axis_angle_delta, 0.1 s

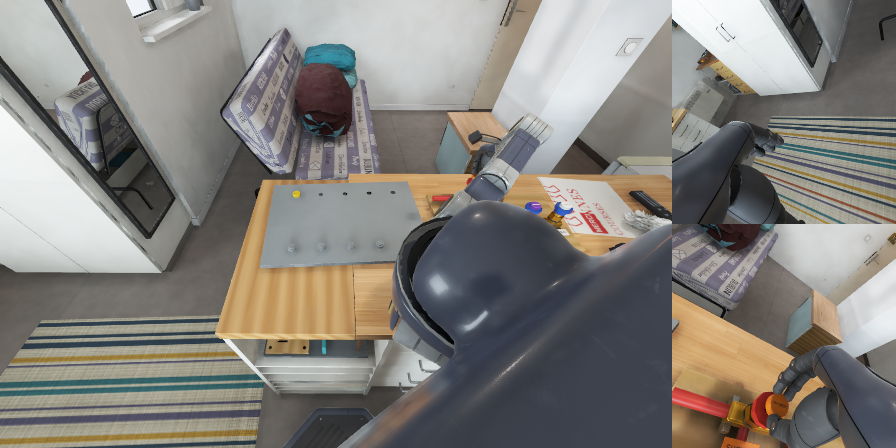R 239 -852 1043, 0 0 -100, 55 -83 0, 21, tips 15 29 124, 23 64 125, 6 64 125, -10 43 56, -22 42 51. L 422 328 1065, 0 0 -100, -100 0 0, 96, tips 15 12 123, 21 -106 124, 4 -106 125, -13 -107 122, -28 -104 102. Base. Head -45 48. Camera 88 -57 1549, 47 -47 -74, -71 -71 0

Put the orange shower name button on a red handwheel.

right position: 0.0 0.0 -0.7; gripper: 0.6; thumb: 0.1 1.3 -0.4; index: -0.1 -0.6 -0.2; middle: 0.0 -0.7 -0.2; ring: 0.0 0.0 0.0; little: 0.0 0.0 0.0
left position: 0.0 0.0 0.0; rotation: -0.82 0.57 0.04 0.1
base: 0.0 0.0 0.0
